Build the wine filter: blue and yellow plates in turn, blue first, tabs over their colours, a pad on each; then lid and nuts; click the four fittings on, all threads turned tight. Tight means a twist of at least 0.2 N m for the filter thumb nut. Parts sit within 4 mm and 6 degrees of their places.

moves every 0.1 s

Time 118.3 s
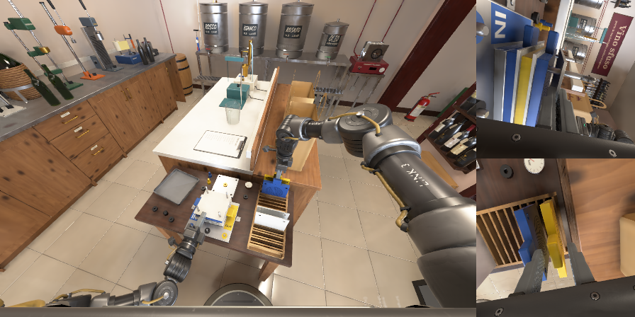C546 R549658377500600500526500597034e575556330 L460672332527509596502400509003e392636245 E500546

R500509500
R499505500
R500502500
R500501500500500500466 L500500499500500500510
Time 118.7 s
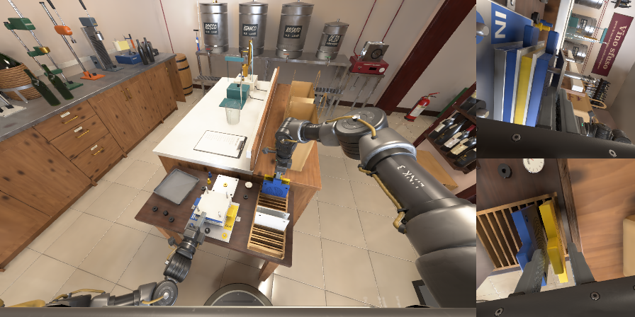C546 R549660377500600500526500597034e575558330 L460672332527509596502400509003e392636245 E500546

L500500500500500500508
hold
L500500500
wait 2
R500495499 L499499498
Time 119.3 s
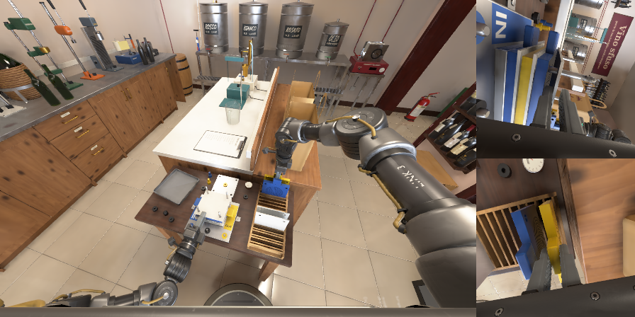C546 R549660377500600500526500597013e575558330 L460672332527509596502400509011e392636245 E500546

R500487499 L498499493
R497473501 L496498486501500501500
R491460502 L494497479501500502500
R479450505 L495490479503500508525
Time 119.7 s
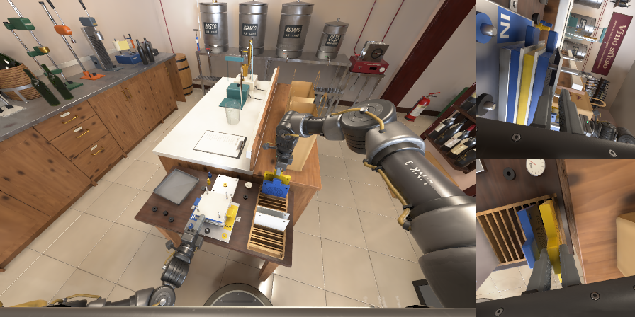C546 R547652377500600500526500597013e575552330 L459671327527509596504400508011e390635242 E500546

R466448508 L498481486507501519500e492496498
R455448512 L502473494510501529500e494496505
R451450514 L503471500511501534500
R450454510500503500500 L504470501512501535500
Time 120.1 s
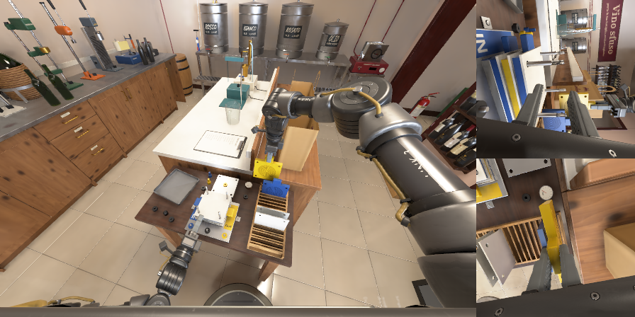C546 R532632381500600500526500597013e562541331 L459663324526507596536407498036e388634242 E500546

R450460501500509500500 L504469500512501536500
R449472487500519500500 L505468498512501536500
R447485474501530500500 L505468498512501536500e498498507
R447495466501537500500e483492495 L505469499512502535500e498498509
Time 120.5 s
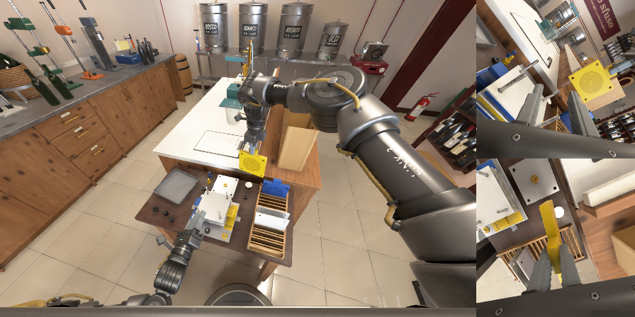C546 R512620378500600500547500588013e547536329 L461651324524505597575436484036e387633244 E500546

R446499462500540501500e481493495 L505469500512502536500e498498506
R449500462499541500500e477493493 L505470500512502535500e500501495
R451500462500541500500e475497493 L504470499512501533500e501501493
R454499464500541500500e475497492 L503476498510501527500
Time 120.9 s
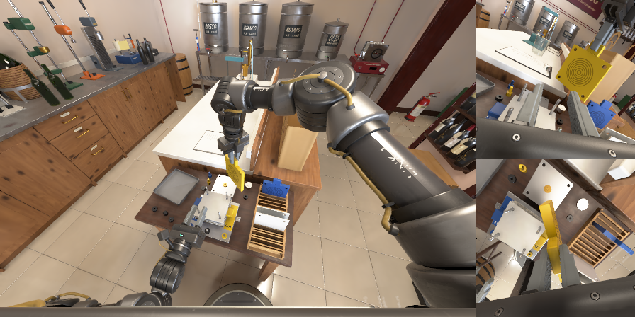C546 R492620363500600500586500551013e538534326 L463639324525501597595479476036e386633243 E500546

R456499465500542501500e474496491 L503482499507501520500
R460499467500541501500e473496490 L502490500504500512500
R462500469500539500500e473499489
R467499473500534500500e476501490 L501499501
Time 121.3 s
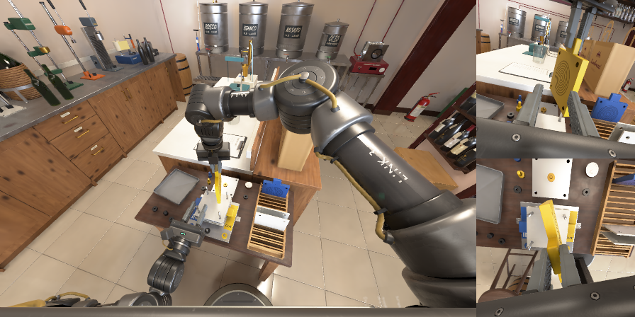C546 R476620350500600501600500498013e528533322 L463634323526500597597500474036e387633244 E500546

R476500479499525500500e482501492 L501500503
R487499489500514500500e491498495 L502500507
R495499496500506500500e495497497 L504500512
Re499498499 L506500516
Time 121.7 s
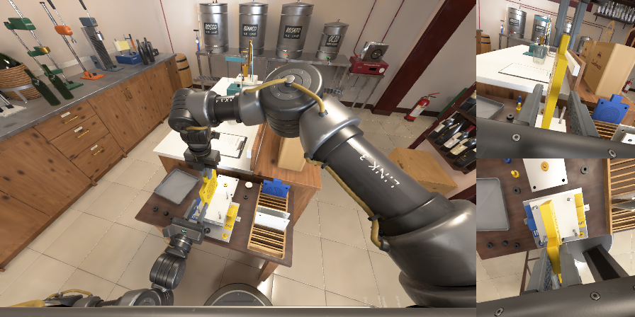C546 R469620344500600500597500475013e523533320 L464634326525500597597500475036e388633246 E500546

L506500517
L504500514
L502500509
L501500505
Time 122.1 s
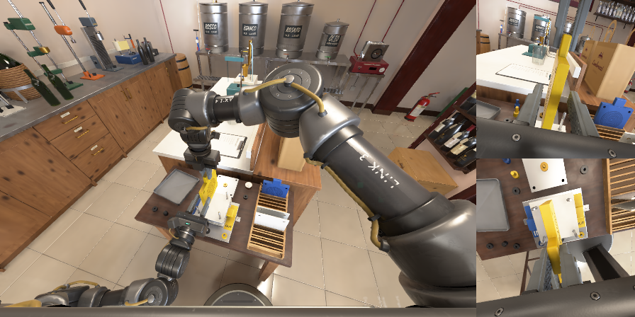C546 R469620344500600500597500475013e523533319 L466634332525500597597500475036e389634250 E500546

hold
hold
hold
hold
L500500500500500500464
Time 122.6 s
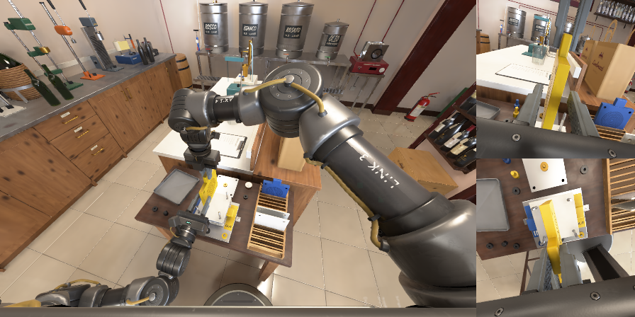C546 R469620344500600500597500475013e523533319 L466634332525500597597500475036e389634251 E500546

hold
hold
hold
hold
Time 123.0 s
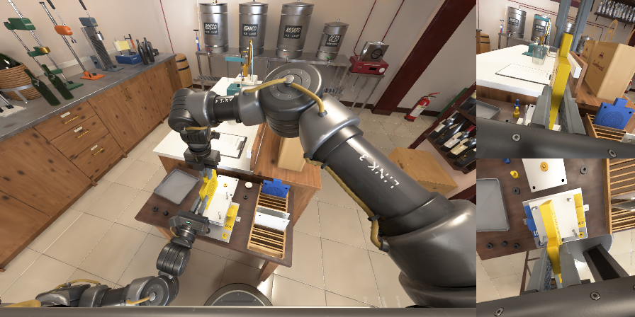C546 R469620344500600500597500475013e523533319 L466634332525500597597500475013e389634251 E500546

hold
R500500499500500500521
hold
hold
hold
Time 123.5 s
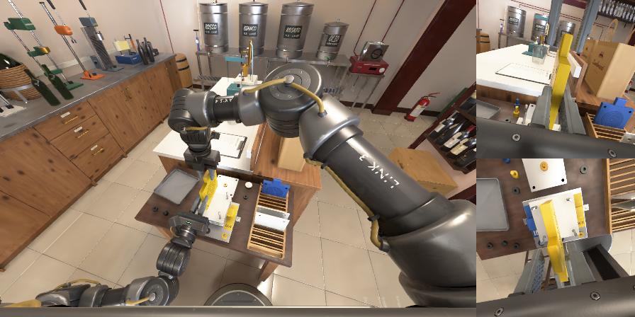C546 R469620344500600500597500475034e523533319 L466634332525500597597500475013e389634251 E500546

R500498500
R500491500
R502483500 L500499499501500501500
R512482499 L501500499502500504500
